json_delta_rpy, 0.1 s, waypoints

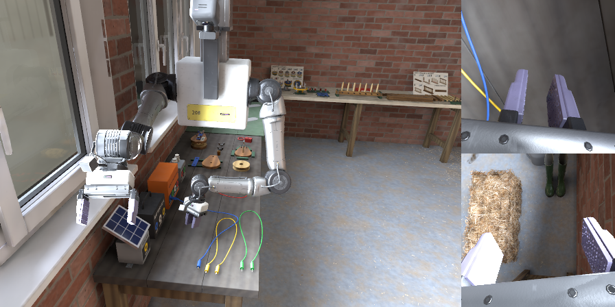R 825 -116 491, 70 12 -71, 18 -98 1, 94. L 289 -49 85, 23 -15 -96, -54 -84 0, 26. Base. Camera 1369 198 919, -91 -8 -42, -10 99 3

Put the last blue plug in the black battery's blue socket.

{"right": {"position": {"x": 0.0, "y": 0.1, "z": -0.3}, "rotation": {"roll": -0.2, "pitch": 0.9, "yaw": -0.3}}, "left": {"position": {"x": 32.8, "y": 16.0, "z": -0.7}, "rotation": {"roll": 0.8, "pitch": 0.8, "yaw": 7.8}}, "base": {"forward": -0.4, "left": 0.1, "turn_left": 0.0}}
